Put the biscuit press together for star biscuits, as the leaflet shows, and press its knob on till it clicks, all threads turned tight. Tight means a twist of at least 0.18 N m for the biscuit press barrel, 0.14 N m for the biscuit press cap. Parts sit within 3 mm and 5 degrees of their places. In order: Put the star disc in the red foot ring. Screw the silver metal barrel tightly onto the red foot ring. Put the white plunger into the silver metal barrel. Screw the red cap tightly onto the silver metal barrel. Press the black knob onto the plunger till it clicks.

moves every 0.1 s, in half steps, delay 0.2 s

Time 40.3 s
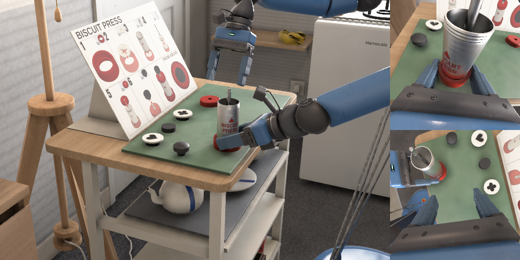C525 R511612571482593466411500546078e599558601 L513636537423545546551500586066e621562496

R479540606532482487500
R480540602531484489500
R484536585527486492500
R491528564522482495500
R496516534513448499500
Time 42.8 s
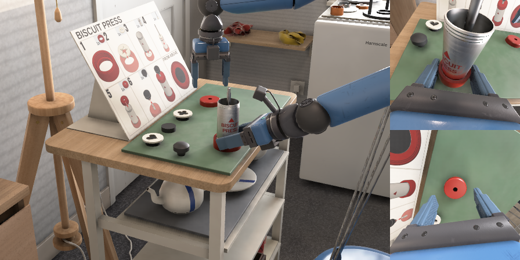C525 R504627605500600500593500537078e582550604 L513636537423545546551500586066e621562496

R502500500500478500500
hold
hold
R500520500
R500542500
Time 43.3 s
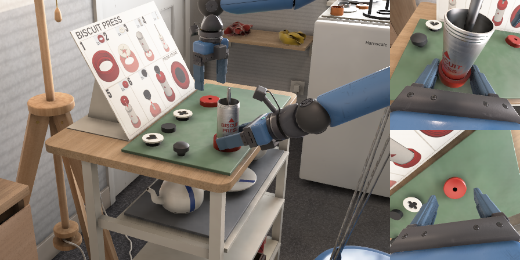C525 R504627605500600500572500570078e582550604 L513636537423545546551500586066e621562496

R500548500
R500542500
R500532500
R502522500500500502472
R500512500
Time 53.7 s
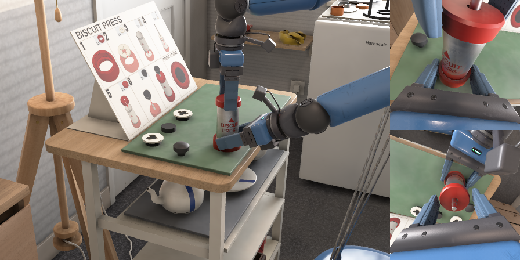C525 R513612536500600500528500404071e582544576 L512636536423545545551501586066e621562496

R500498500500400500500
R502498500500402500500
R500498500500402500500
R500500500500400500500
R500498500500406500500
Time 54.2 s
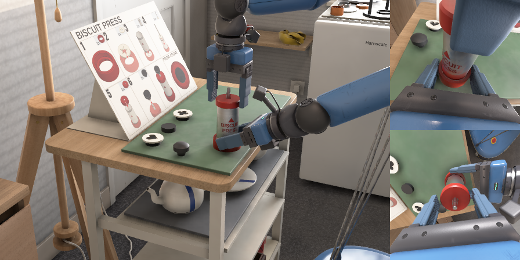C525 R513612536500600500594500466071e582544576 L512636536423545545551501586066e621562496

R502500500500442500500
R500500500
hold
R500498500500500500479
hold
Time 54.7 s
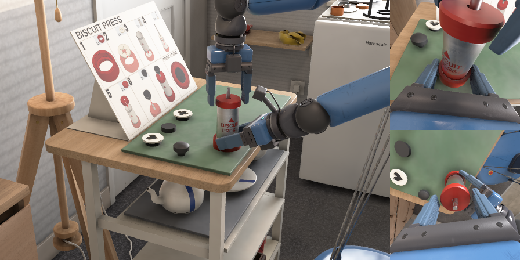C525 R513612536500600500598500520071e582544576 L512636537423545545551501586066e621562496

hold
hold
hold
hold
R498500500500508502500
R500500500500546500500
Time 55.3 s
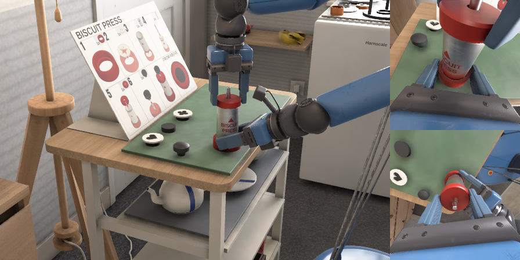C525 R513612536501600500598500520059e582544576 L512636537423545545551500586066e621562496

R498500500500588500500
R500500500500606500500
R500500500500608500500
R500500500500610500500
R500500500500610500500
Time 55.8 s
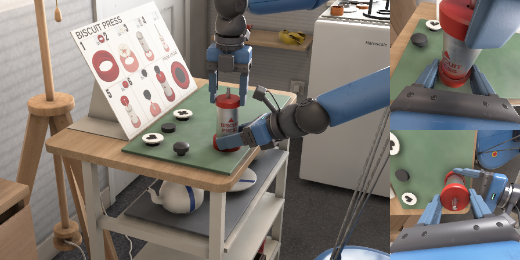C525 R513612536500600500590500456059e582544576 L512636537423545546551500586066e621562496

R500500500500610500500
R500500500500610500500
R500500500500608500500
R500500500500608500500
R500500500500610500500
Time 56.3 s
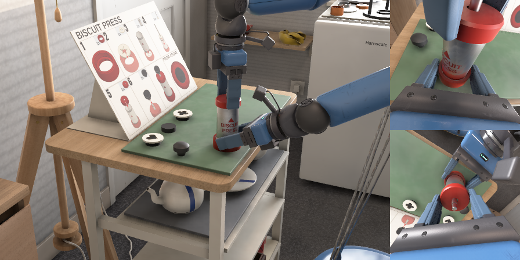C525 R513612536500600500507500400059e582544576 L512636537423545546551500586066e621562496

R500500500500610500500
R500500500500610500500
R500500500500610500500
R500500500500610500500
R500500500500610500500
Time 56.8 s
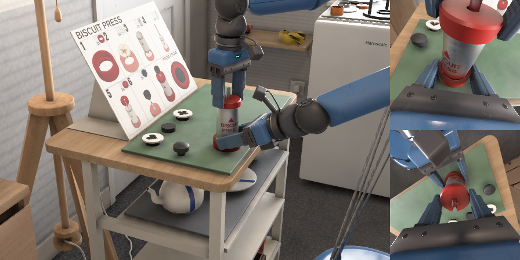C525 R513613536500600500412500453059e582544576 L512636537423545546551500586066e621562496

R500500500500608500500
R500500498500608500500
R500500498500610500500
R498500500500602502512
R498500500498562501500
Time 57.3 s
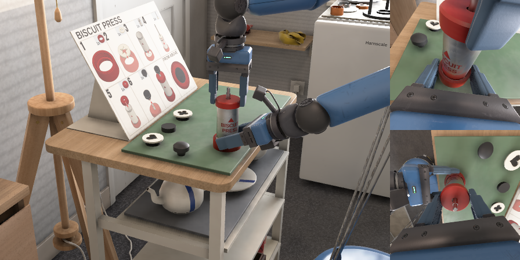C525 R513613536500600501410500543059e581544576 L512636536423545546551500586066e621562496

R498500500498522500500
R498500500500504500500
hold
hold
hold
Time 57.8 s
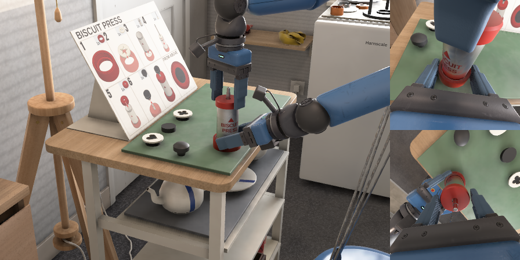C525 R513613536500600500433500574071e581544576 L513636537423545546551500586066e621562496

hold
hold
hold
R502500500
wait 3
R500498500500456500500
R500500500500412500500
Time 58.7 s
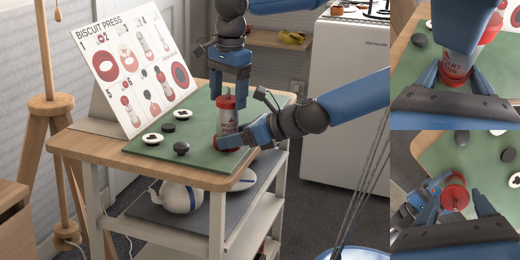C525 R513613536500600500433500574071e582544576 L513636537423545546551500586066e621562496

R500500500500398500500
R502500500500398500500
R502498500500398500500
R500500500500398500500
R500500500500398500500
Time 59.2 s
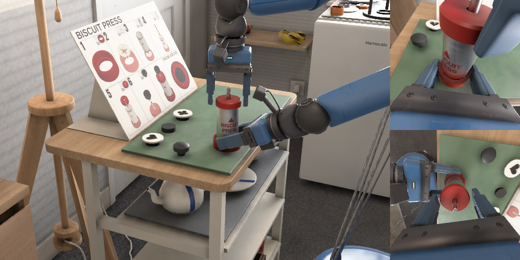C525 R513613536500600500400500492071e582544576 L513636537423545546551500586066e621562496

R500498500500398500500
R500498500500398500500
R500500500500396500500
R500500500500396500500
R500500500500398500500
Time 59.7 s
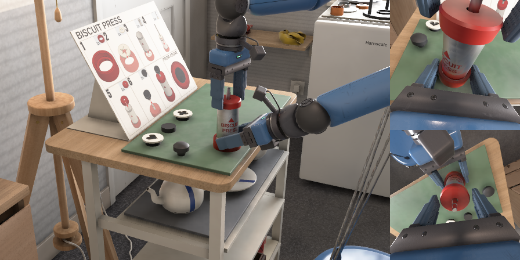C525 R513613536500600500451500413071e582544576 L513636537423545546551500586066e621562496

R500500502500398500500
R500500502500398498500
R500498500500398500500
R500498500500404500500
R502500500500442500500
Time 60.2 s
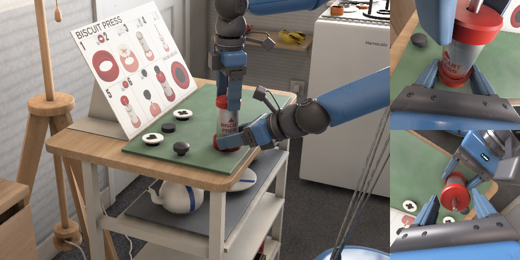C525 R513613536500600500545500411071e582544576 L512636537423545546551500586066e621562496

R500500500500480500500
R502500500
R500498500500500500479
hold
hold
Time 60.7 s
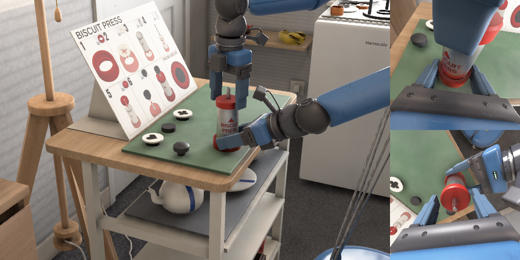C525 R513613536500600500567500426071e582544576 L512636537423545546551500586066e621562496

hold
hold
R500500500
R500500500500508500500
R500500500500540500500
R500500500500574500500
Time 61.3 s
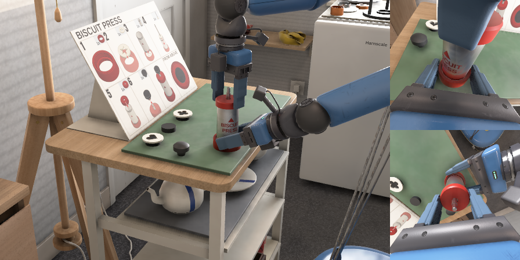C525 R513613536500600500566500424059e582544576 L512636537423545546551500586066e621562496

R500500500500590500500
R500500500500594500500
R500500500500594500500
R500500500500594500500
R500500500500594500500
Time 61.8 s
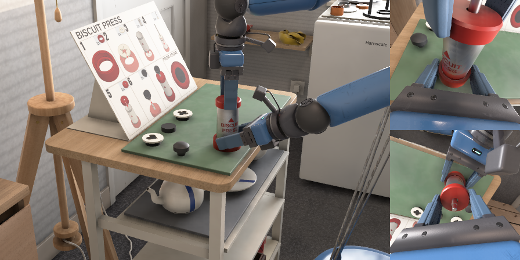C525 R513613536500600500490500400059e582544576 L512636537423545546551500586066e621562496

R500500500500594500500
R500500500500594500500
R500500500500594500500
R500500500500594500500
R500500500500594500500
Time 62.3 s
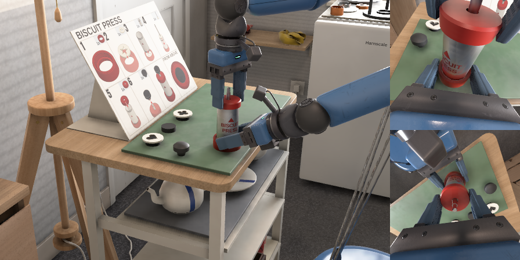C525 R513613536500600500412500453059e582544576 L512636537423545546551500586066e621562496

R500500500500594500500
R500500500500592500500
R500500500500578500500
R500500500500560500500
R500500500500534500500
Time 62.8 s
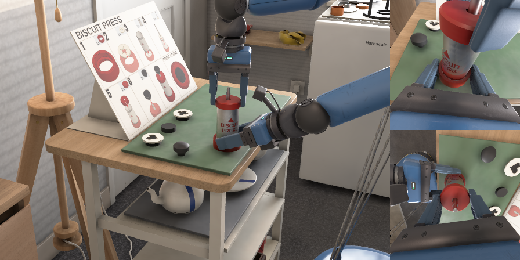C525 R513613536500600500403500526059e582544576 L512636537424545546552500586066e621562496

hold
hold
R500500500500504500512 L500500500500496500516
hold
hold
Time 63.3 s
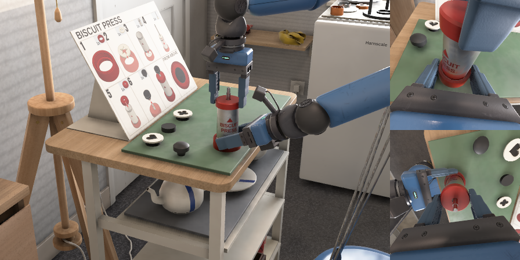C525 R513613536500600500408500538059e582544576 L513636536424545547553500585066e620562496

hold
hold
hold
R502496500498502501500 L500498500
R502476500
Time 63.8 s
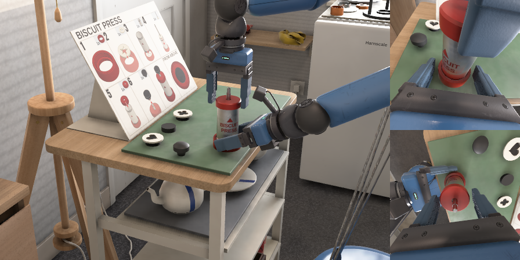C525 R513613536500600500408500540071e582544576 L512636537423545546552500586082e621562496

R501456502493502502500
R501452506484506508500
R503462515474510512500
R509472523470512513500
R514482528472512516500
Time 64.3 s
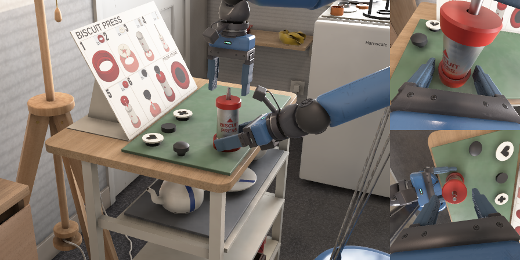C525 R513604537494599488410500544071e588550582 L512636536423545546551500586082e621562496

R523490526472512516500
R530494520472512516500
R533498516473512518500
R536502513473512518500
R536506511473514518500
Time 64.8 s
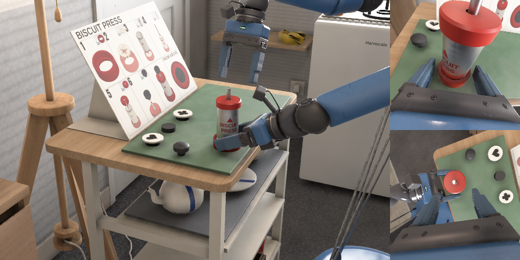C525 R520601544476590464416500554071e607560595 L512636537423545546551500586082e621562496

R534506512473514520500 L502496499
R534508514474512521500 L514478491
R534510512474512521500 L529454482
R533512508474512521500 L533432475
R534512506476512521500 L532418471500500498474
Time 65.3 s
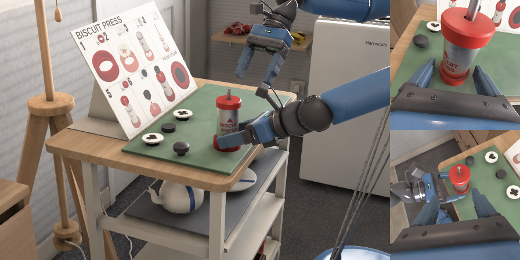C525 R530603547454570446424500565071e631563605 L517629534423545546551500586082e627561495

R527508500481510518500 L524412471497502495500
R519504496487508513500 L511412472494500490500
R509504496492504508500 L494414472493500488500
L476418470493500488500
L451432472493500488500
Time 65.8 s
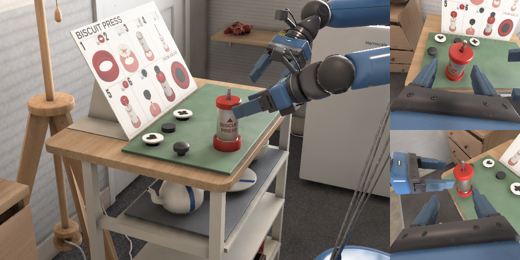C525 R536605548442556441429500570071e645562610 L521607527427552544552500586058e641556498

L429452477493500488500
L417488486493500486500
L415522496493500486500
L423550504493500488500
L437570507493500488500
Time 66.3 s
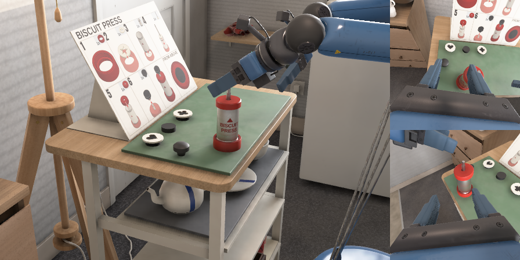C525 R536605547442556441429500570071e645562609 L502599521434564540552500586056e620562500

L455582506493500488500
L470586503492500490500
L486576499494500492500
L495556495
L501530496
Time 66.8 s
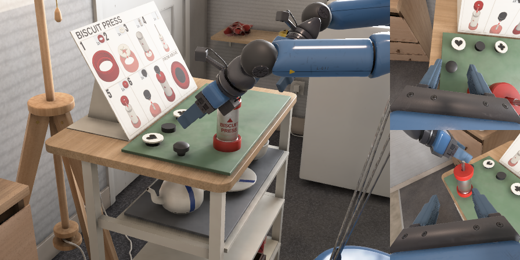C525 R536605547442556441429500570071e645562609 L490620522441573536552500585056e603563499

L500508498
hold
hold
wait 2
L486516509
L471534518
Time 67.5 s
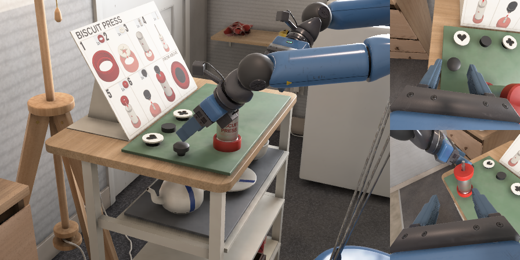C525 R536605547442556441429500570071e645562609 L490624522441573536552500586056e602563499

L473542516498500500500
L483542510
L491534504
L498522500500498500471
L502512500
